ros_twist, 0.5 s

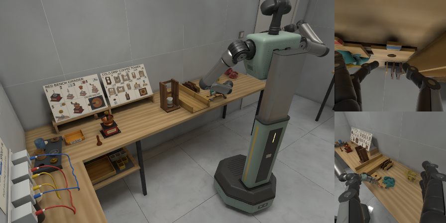R 522 -342 568, 51 79 -34, 85 -52 6, 126, tips 0 -75 145, 23 74 147, 0 74 147, -23 74 147. L 523 105 76, 70 18 -69, -25 97 -1, 49, tips 0 34 145, 23 -99 132, 0 -32 147, -23 -99 133. Base. Camera -1058 1081 997, 81 -25 -52, -32 -95 -3

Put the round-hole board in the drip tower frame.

right_twist: {linear: {x: 0.000, y: 0.001, z: 0.000}, angular: {x: 0.00, y: 0.00, z: 0.00}}
right_gripper: {position: 0.126}
right_thumb: {thumb_x: 0.000, thumb_y: 0.000, thumb_z: 0.000}
right_index: {index_x: 0.000, index_y: 0.000, index_z: 0.000}
right_middle: {middle_x: 0.000, middle_y: 0.000, middle_z: 0.000}
right_ring: {ring_x: 0.000, ring_y: 0.000, ring_z: 0.000}
left_twist: {linear: {x: 0.001, y: 0.008, z: -0.038}, angular: {x: 0.02, y: -0.01, z: 0.00}}
left_gripper: {position: 0.049}
left_thumb: {thumb_x: 0.000, thumb_y: 0.000, thumb_z: 0.000}
left_index: {index_x: 0.000, index_y: 0.000, index_z: 0.000}
left_middle: {middle_x: 0.000, middle_y: 0.000, middle_z: 0.000}
left_ring: {ring_x: 0.000, ring_y: 0.000, ring_z: 0.000}
cmd_vel: {linear: {x: 0.000, y: 0.000}, angular: {z: 0.000}}
